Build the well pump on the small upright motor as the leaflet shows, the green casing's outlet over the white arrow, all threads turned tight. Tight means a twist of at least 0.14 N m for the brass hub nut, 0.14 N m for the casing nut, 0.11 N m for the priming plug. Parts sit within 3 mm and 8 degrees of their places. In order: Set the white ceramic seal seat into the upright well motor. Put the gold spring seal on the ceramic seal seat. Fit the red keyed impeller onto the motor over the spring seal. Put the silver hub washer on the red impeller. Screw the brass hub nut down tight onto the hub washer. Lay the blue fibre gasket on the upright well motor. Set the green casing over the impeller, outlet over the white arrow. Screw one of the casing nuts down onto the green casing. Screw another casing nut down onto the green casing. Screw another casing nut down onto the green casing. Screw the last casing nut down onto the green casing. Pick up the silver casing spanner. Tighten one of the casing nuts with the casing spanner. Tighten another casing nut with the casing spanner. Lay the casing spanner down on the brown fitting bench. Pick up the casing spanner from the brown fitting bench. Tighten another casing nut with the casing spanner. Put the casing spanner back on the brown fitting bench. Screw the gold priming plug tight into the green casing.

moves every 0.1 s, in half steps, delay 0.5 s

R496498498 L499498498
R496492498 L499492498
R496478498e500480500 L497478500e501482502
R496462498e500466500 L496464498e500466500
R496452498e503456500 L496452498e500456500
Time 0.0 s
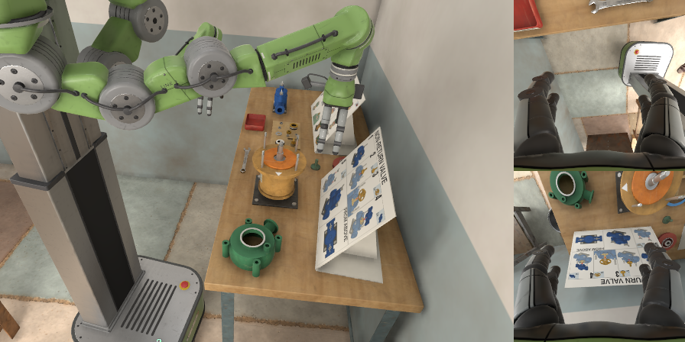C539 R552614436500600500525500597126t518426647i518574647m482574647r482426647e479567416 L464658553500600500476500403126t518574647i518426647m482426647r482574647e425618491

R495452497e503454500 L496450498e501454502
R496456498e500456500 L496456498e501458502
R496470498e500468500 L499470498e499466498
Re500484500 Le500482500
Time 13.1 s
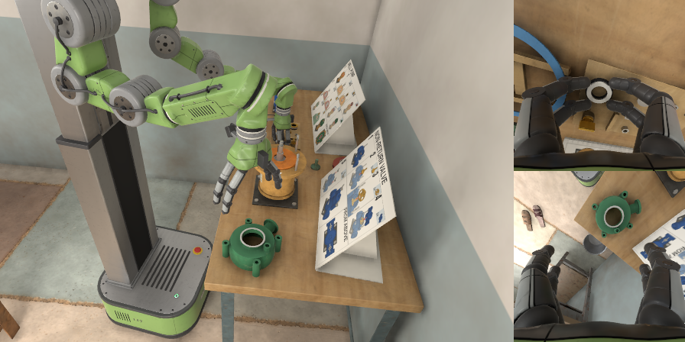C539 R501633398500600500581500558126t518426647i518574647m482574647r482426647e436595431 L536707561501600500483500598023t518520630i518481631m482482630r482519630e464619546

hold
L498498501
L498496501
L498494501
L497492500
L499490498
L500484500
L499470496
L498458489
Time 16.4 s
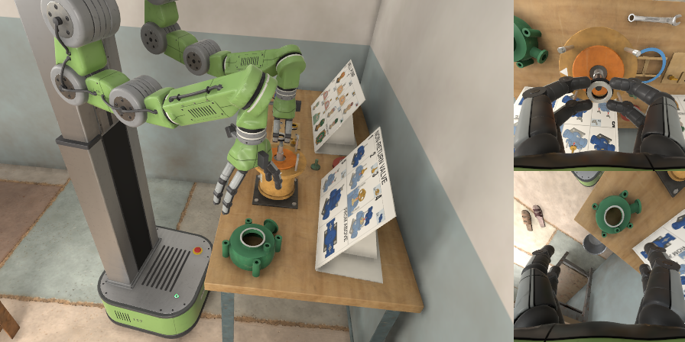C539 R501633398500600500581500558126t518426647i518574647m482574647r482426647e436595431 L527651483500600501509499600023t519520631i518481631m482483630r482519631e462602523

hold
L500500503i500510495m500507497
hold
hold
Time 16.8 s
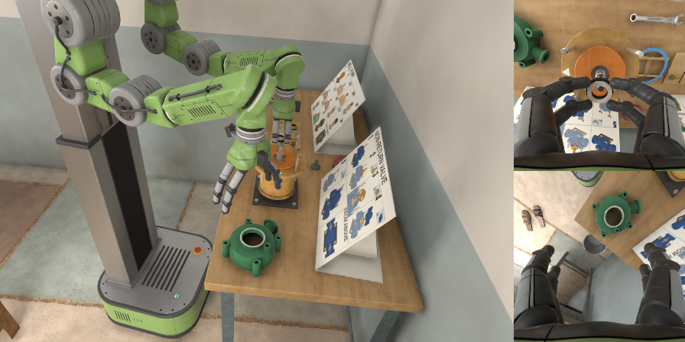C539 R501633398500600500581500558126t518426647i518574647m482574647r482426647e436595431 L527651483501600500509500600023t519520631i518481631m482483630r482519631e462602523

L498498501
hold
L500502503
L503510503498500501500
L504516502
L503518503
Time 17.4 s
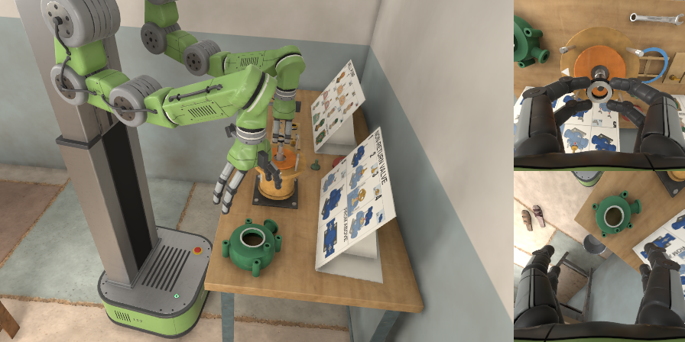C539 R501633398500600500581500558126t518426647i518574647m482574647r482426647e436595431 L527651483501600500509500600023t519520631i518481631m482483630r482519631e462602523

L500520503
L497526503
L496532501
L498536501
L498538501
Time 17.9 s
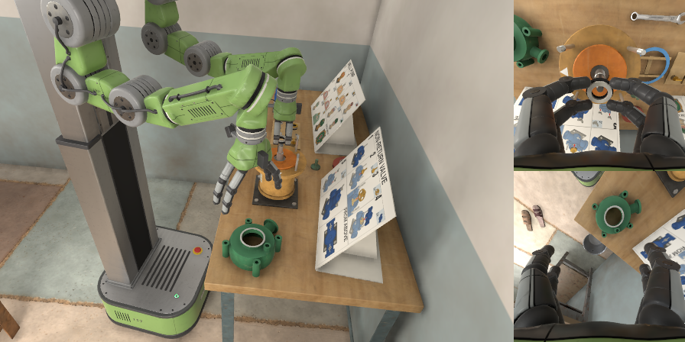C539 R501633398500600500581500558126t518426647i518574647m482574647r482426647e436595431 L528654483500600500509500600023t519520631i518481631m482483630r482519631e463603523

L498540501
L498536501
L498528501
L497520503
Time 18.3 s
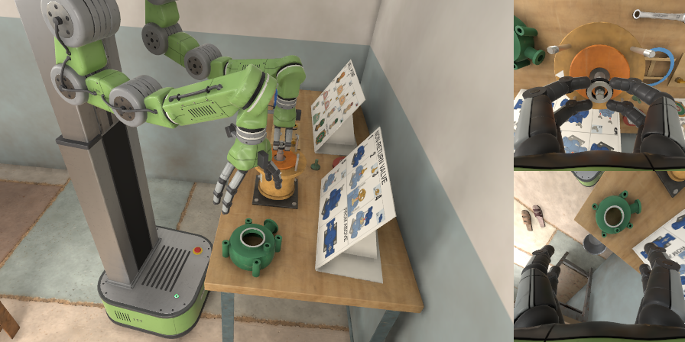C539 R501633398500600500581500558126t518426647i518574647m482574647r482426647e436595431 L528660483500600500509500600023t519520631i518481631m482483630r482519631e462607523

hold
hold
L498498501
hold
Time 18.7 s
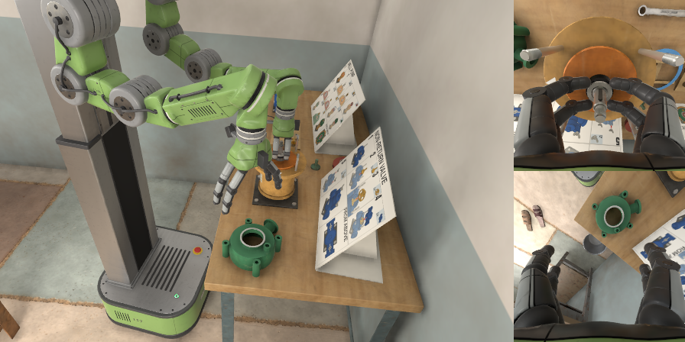C539 R501633398500600500581500558126t518426647i518574647m482574647r482426647e436595431 L528669483500600500509500600023t519520631i518481631m482483630r482519631e462610523

Lt500498499i500505498m500504499r500496499
Lt500499500i500501500m500501500r500499500
Lt500501500i500499500m500499500r500501500
Lt500502500i500498500m500498500r500502500
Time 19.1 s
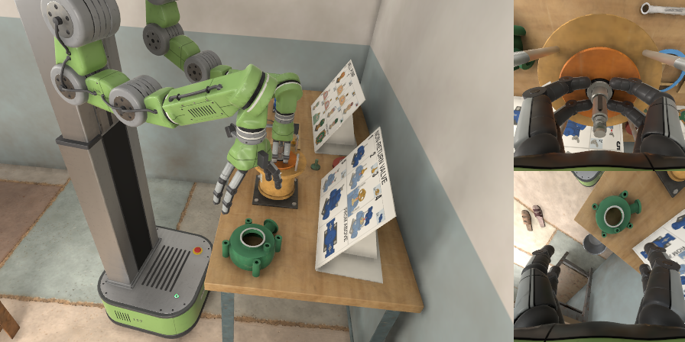C539 R501633398500600500581500558126t518426647i518574647m482574647r482426647e436595431 L528671483500600500509500600023t519520631i518481631m482483630r482519631e462611523

Lt500503500i500497500m500497500r500503500
Lt500505500i500494500m500493500r500506500
Lt500503500
hold
hold
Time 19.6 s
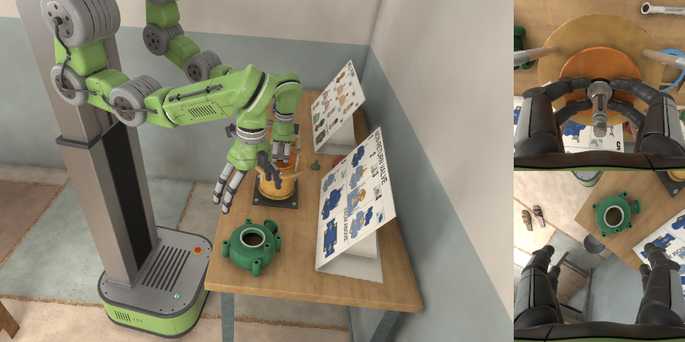C539 R501633398500600500581500558126t518426647i518574647m482574647r482426647e436595431 L528671483500600500509500600025t519521631i518480631m482482631r482519631e462611523

hold
hold
hold
L498474501
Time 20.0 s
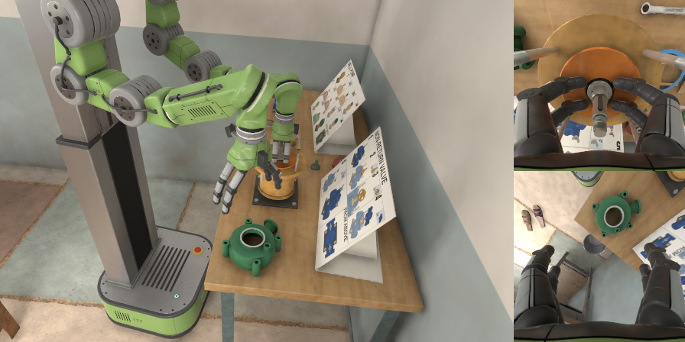C539 R501633398500600500581500558126t518426647i518574647m482574647r482426647e436595431 L528671483500600500509500600034t519526631i518475631m482476631r482525631e462611523

L498448501
L498420501
L500406506500498500500
L504412526501494502500
L509436550501492502500
Re502502499 L517482578501490502500e500482527
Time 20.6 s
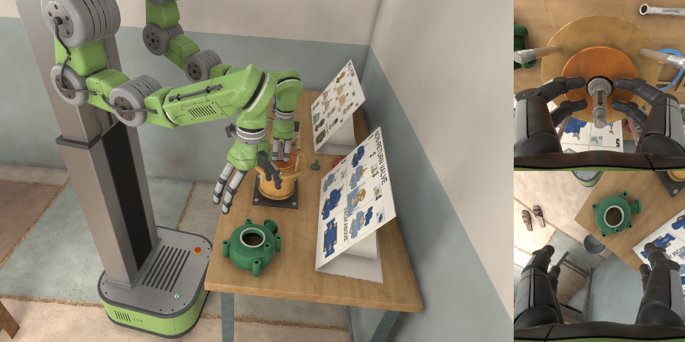C539 R501633398500600500581500558126t518426647i518574647m482574647r482426647e436595431 L528665483500600499509500600035t519525631i518475631m482475631r482525631e462609523

L523526602501488502500e496506535
L525548608501488502500e496520535
L525552608500486500500e499520533
L524550607502486499500e501518531
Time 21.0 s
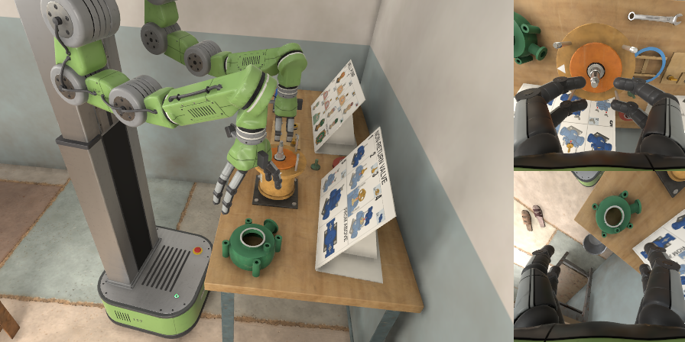C539 R501633398500600500581500558126t518426647i518574647m482574647r482426647e436595431 L529648489501600499505501600035t519525631i518475631m482475631r482525631e462601525

L523550605502486499500
L523550605502484499500
L526550605502484499500
L526550605502484499500
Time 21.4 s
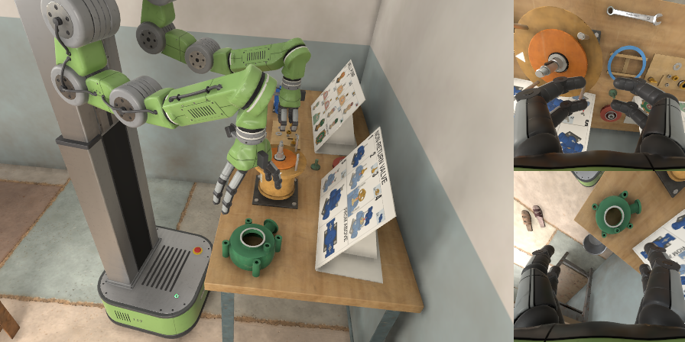C539 R501633398500600500581500558126t518426647i518574647m482574647r482426647e436595431 L535656511499600499496501600035t519525631i518475631m482475631r482525631e462604532

L524550607502484499500
L524550607502484499500
L524550604502484499500
L524550604503484497500
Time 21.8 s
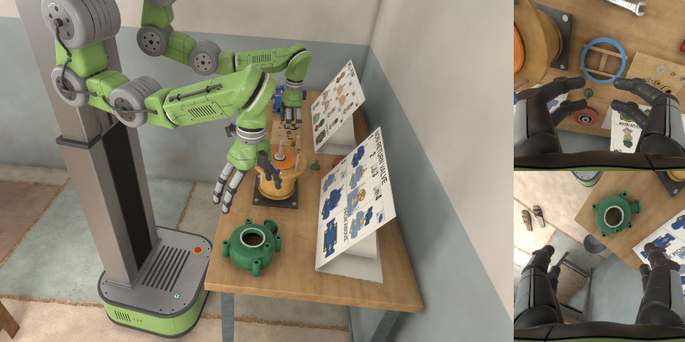C539 R501633398500600500581500558126t518426647i518574647m482574647r482426647e436595431 L540667534499600499484501599035t519525631i518475631m482475631r482525631e464608539

L526548605503486497500
L526548605502488499500e548488546
L524550604500488497500
L523548597502490496500
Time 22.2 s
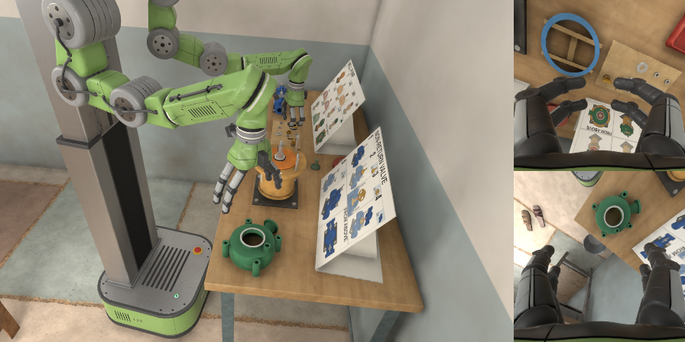C539 R501633398500600500581500558126t518426647i518574647m482574647r482426647e436595431 L546679557499600499472501596035t519525631i518475631m482475631r482525631e470611546

L521542585503492497500
L514538559
L509530535503498497500
L502516514
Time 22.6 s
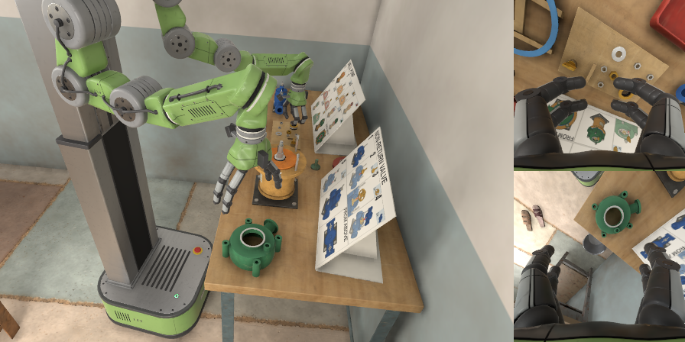C539 R501633398500600500581500558126t518426647i518574647m482574647r482426647e436595431 L551690580499600499463501593035t519525631i518475631m482475631r482525631e481609557

L500502503
hold
hold
hold
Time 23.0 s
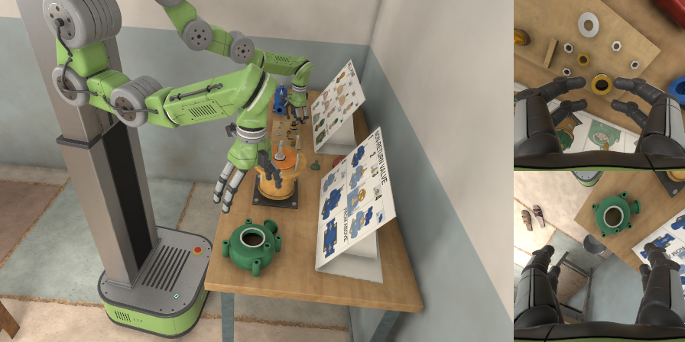C539 R501633398500600500581500558126t518426647i518574647m482574647r482426647e436595431 L555700594499600499459500591035t519525631i518475631m482475631r482525631e490606566

hold
L497496497
L496496495
hold
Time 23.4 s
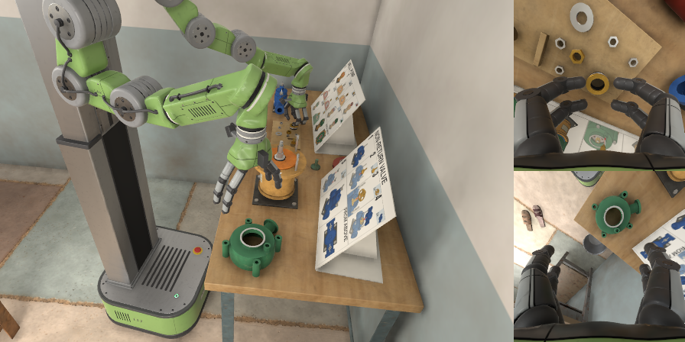C539 R501633398500600500581500558126t518426647i518574647m482574647r482426647e436595431 L555700595500600500459500591035t519525631i518475631m482475631r482525631e490606566

hold
hold
L496516498e517480507
L495534497500498500500
L496536495
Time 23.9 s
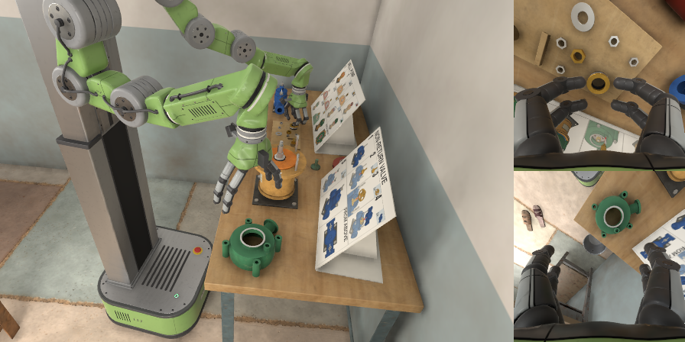C539 R501633398500600500581500558126t518426647i518574647m482574647r482426647e436595431 L555700594500600500459500591035t519525631i518475631m482475631r482525631e490606565

L497528497t500495500i500503500m500503500r500497500
L497512500t500493500i500505500m500505500r500495500e519478507
Li500505500m500505500r500495500
Li500505500m500505500r500495500
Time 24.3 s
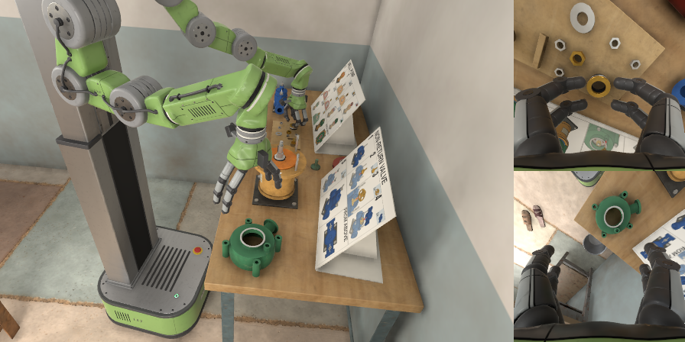C539 R501633398500600500581500558126t518426647i518574647m482574647r482426647e436595431 L554704594500600500459500591035t519525631i518475631m482475631r482525631e493604567

Li500505500m500505500r500495500
Lt500499500i500505500m500505500r500495500
Lt500498500i500505500m500505500r500495500
Lt500497500i500505500m500505500r500495500
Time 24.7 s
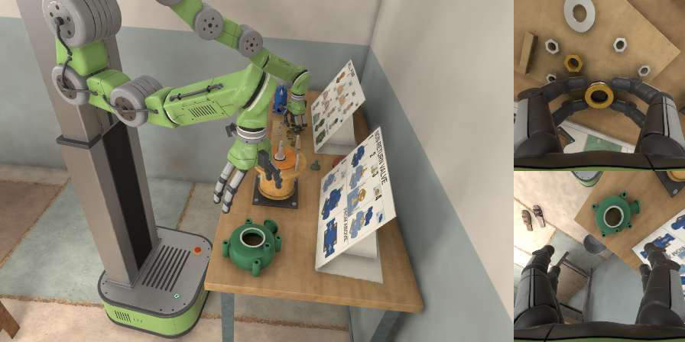C539 R501633398500600500581500558126t518426647i518574647m482574647r482426647e436595431 L554708594500600500459500591025t519519631i518478631m482479631r482521631e496601568

Lt500499500i500500499m500500499r500500499
Lt500499498i500503498m500503498r500497498
Lt500497497i500507496m500506496r500493496
Lt500496497i500509496m500509496r500491496
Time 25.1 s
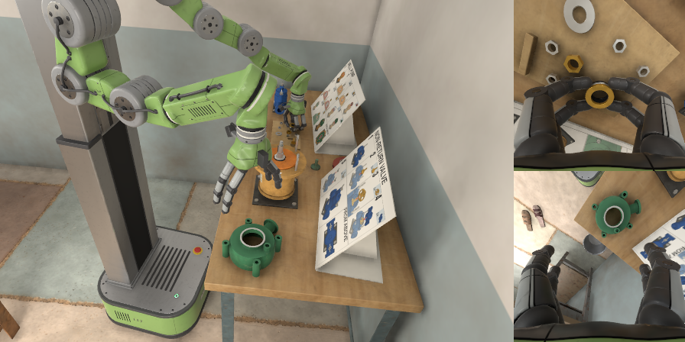C539 R501633398500600500581500558126t518426647i518574647m482574647r482426647e436595431 L554708594500600500459500591018t519518631i518484631m482484631r482516631e496601568

Lm500508496
hold
hold
hold
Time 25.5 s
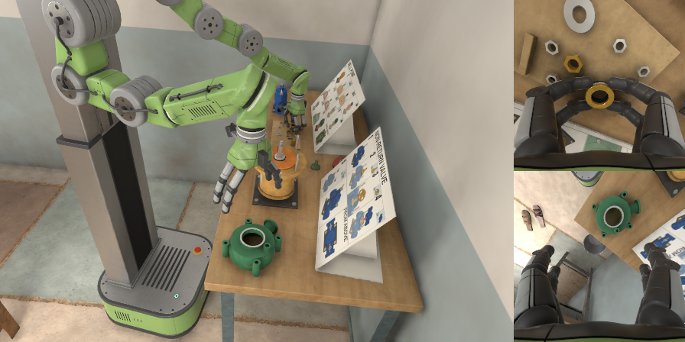C539 R501633398500600500581500558126t518426647i518574647m482574647r482426647e436595431 L554708594500600500459500591016t519517630i518485630m482486630r482515630e496601568

hold
hold
L496496498
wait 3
L496496498
L496494498e492510497
L496492498e488516495
L496490498e489514494
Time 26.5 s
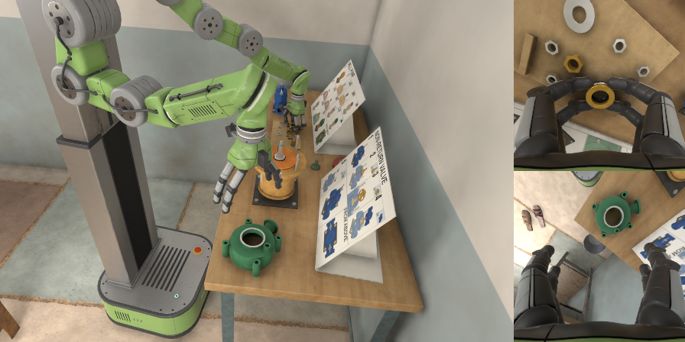C539 R501633398500600500581500558126t518426647i518574647m482574647r482426647e436595431 L554708594500600500459500591015t519517630i518485630m482486630r482515631e496601568

L496488498e489514494
L497482497e485518492
L495472491
L494462481500502500500
L486454457500504500500
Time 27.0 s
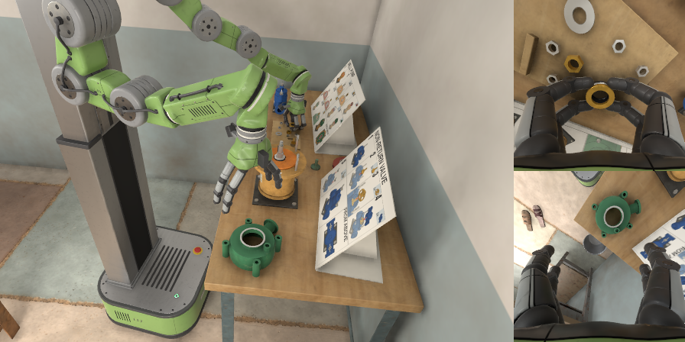C539 R501633398500600500581500558126t518426647i518574647m482574647r482426647e436595431 L554707594500600500458500591015t519517630i518485630m482486630r482515631e494604567

L480448432500506500500
L475448410500508500500
L474448400498512501500
L474448398498514501500
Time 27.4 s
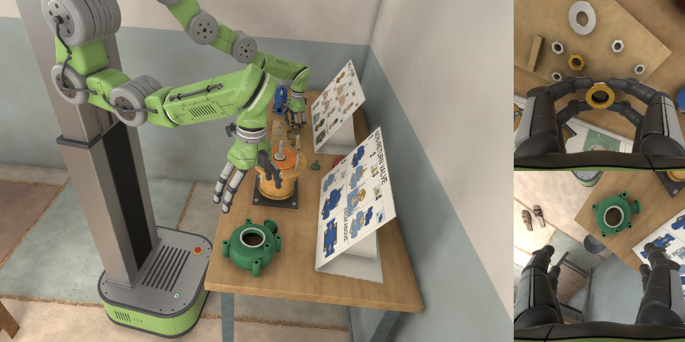C539 R501633398500600500581500558126t518426647i518574647m482574647r482426647e436595431 L554703593500600500459500591015t519517630i518485630m482486630r482515631e488608564

L474448398498514501500
L473448396498514501500
L474448398498516501500
L474448398498516501500
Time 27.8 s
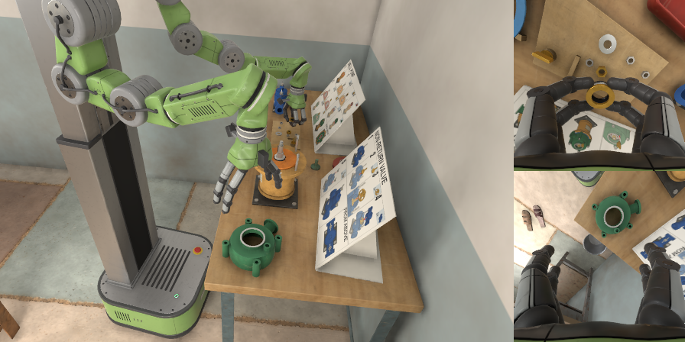C539 R501633398500600500581500558126t518426647i518574647m482574647r482426647e436595431 L550692577501600500464500593015t519517630i518485630m482486630r482515631e476614553

L473448396500516503500
L473450396500518503500
L474450398498518501500
L474448398498518501500
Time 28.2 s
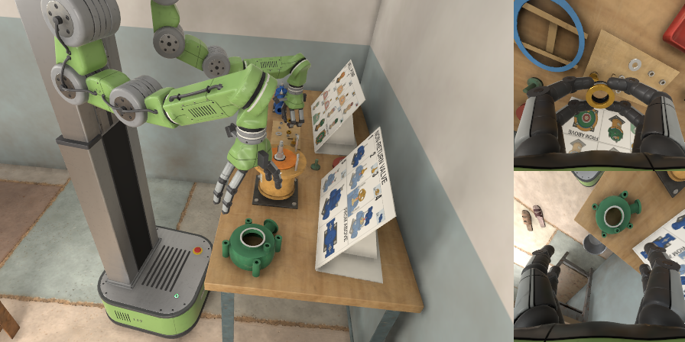C539 R501633398500600500581500558126t518426647i518574647m482574647r482426647e436595431 L545680555501600500474500596015t519517630i518485630m482486630r482515631e467615544

L474448398498516501500
L474448398498516501500
L474448398498516501500
L474448398498514501500
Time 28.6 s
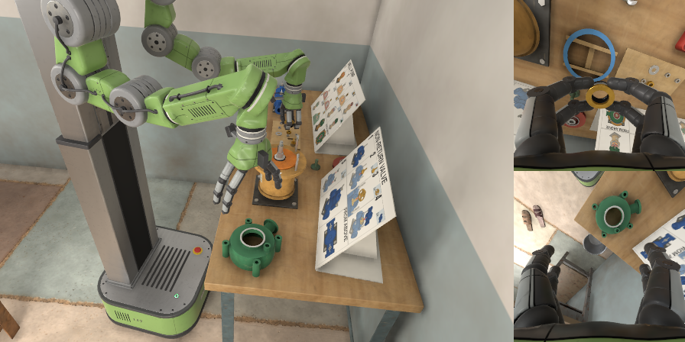C539 R501633398500600500581500558126t518426647i518574647m482574647r482426647e436595431 L540669533501600501486499599015t519517630i518485630m482486630r482515631e462613537

L473450399498512501500
L474460403498512501500i500508496m500507497r500491495
L479474415498510501500
L485502447498506501500
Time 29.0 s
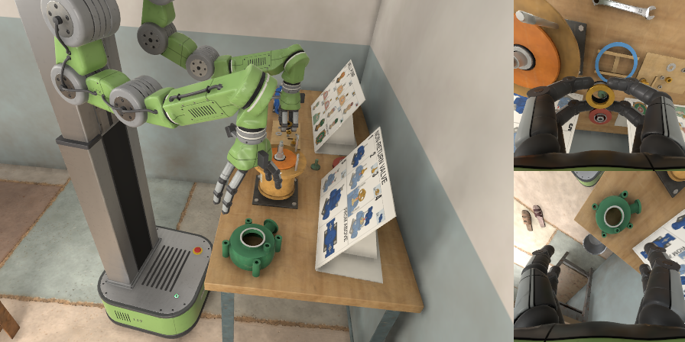C539 R501633398500600500581500558126t518426647i518574647m482574647r482426647e436595431 L534658510501600501498499600015t519517630i518485630m482486630r482515631e461609531

L493524477
L496522495498502501500
hold
hold
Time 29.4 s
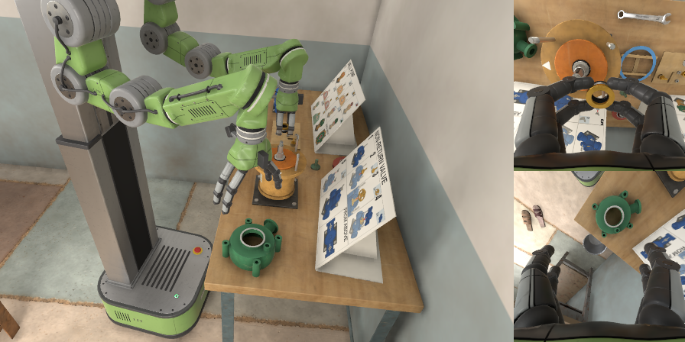C539 R501633398500600500581500558126t518426647i518574647m482574647r482426647e436595431 L529649489501600501508499600015t519517630i518485630m482486630r482515631e463605523

hold
hold
hold
L500500503
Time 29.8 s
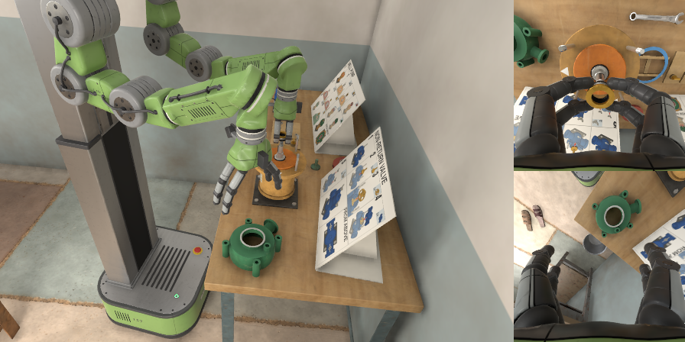C539 R501633398500600500581500558126t518426647i518574647m482574647r482426647e436595431 L528652483500600501510500600015t519517630i518485630m482486630r482515631e464606522

hold
hold
hold
L497508503
L497516503499500498500
